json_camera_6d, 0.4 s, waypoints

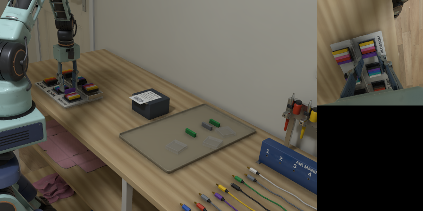R -392 -90 1691, -5 89 45, -76 26 -59, 49. Base. Camera 1533, 6 -89 -45
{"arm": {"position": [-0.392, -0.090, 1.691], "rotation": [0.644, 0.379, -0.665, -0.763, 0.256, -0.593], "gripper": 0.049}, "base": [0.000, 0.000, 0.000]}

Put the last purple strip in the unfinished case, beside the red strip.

{"arm": {"position": [-0.393, -0.077, 1.698], "rotation": [0.651, 0.377, -0.660, -0.757, 0.259, -0.599], "gripper": 0.044}, "base": [0.000, 0.000, 0.000]}
